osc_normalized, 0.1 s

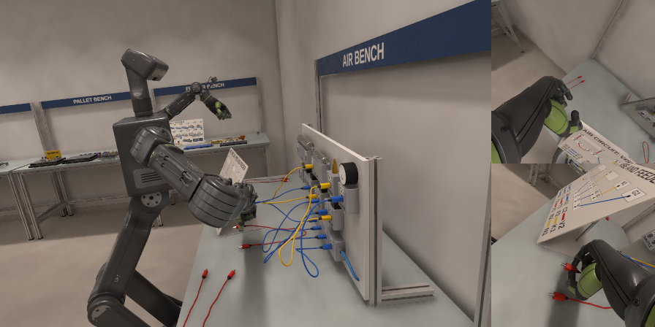R 292 -119 55, -3 12 -99, 31 95 10, 2, tips 19 34 106, 19 58 108, 6 45 63, -10 41 57, -22 41 52. L 404 440 410, 25 -65 -72, -68 -64 35, 14, tips 17 -27 106, 17 -67 108, 7 -44 74, -10 -41 65, -21 -39 60. Base. Camera 90 -1081 554, 24 94 -25, 96 -27 -11

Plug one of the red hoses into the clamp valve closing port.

[-0.008, -0.015, 0.048, 0.002, -0.107, 0.128, 1.00, 0.000, 0.000, 0.000, 0.000, 0.000, 0.000, 0.000, 0.000, 0.000, 0.000, 0.000, 0.000, 0.000, 0.000, 0.000, -0.002, 0.000, 0.001, 0.000, 0.000, 0.000, 0.71, 0.000, 0.000, 0.000, 0.000, 0.000, 0.000, 0.000, 0.000, 0.000, 0.000, 0.000, 0.000, 0.000, 0.000, 0.000, 0.000, 0.000, 0.000]
